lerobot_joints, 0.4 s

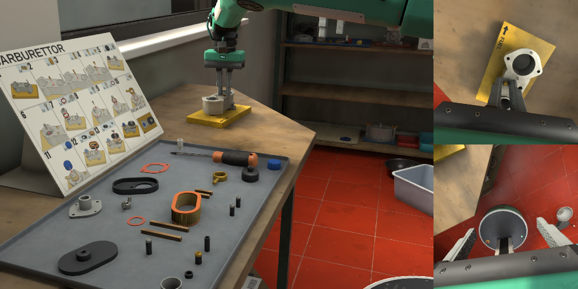R joints 102 37 -85 115 -76 97 -101, 487 -118 259, 0 0 -100, 0 -100 0, 110. L joints 98 16 -115 67 107 -73 158, 718 94 84, -1 1 -100, 93 37 0, 14. Torso joints 570. Base. Camera -62 1171 404, 56 -75 -34, -80 -60 1
{"right_j1.pos": 101.8, "right_j2.pos": 36.9, "right_j3.pos": -84.9, "right_j4.pos": 114.8, "right_j5.pos": -76.3, "right_j6.pos": 96.9, "right_j7.pos": -100.7, "right_grip.pos": 100, "left_j1.pos": 98.3, "left_j2.pos": 15.5, "left_j3.pos": -114.7, "left_j4.pos": 66.7, "left_j5.pos": 106.6, "left_j6.pos": -73.2, "left_j7.pos": 158.5, "left_grip.pos": 12, "t1.pos": 570.2, "forward.pos": 0.0, "left.pos": 0.0, "turn_left.pos": 0.0}

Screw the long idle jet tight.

{"right_j1.pos": 101.8, "right_j2.pos": 36.9, "right_j3.pos": -84.9, "right_j4.pos": 114.8, "right_j5.pos": -76.3, "right_j6.pos": 96.9, "right_j7.pos": -100.7, "right_grip.pos": 100, "left_j1.pos": 98.2, "left_j2.pos": 15.5, "left_j3.pos": -114.6, "left_j4.pos": 66.7, "left_j5.pos": 106.6, "left_j6.pos": -73.3, "left_j7.pos": 158.5, "left_grip.pos": 0, "t1.pos": 570.2, "forward.pos": -0.1, "left.pos": 0.0, "turn_left.pos": 0.0}
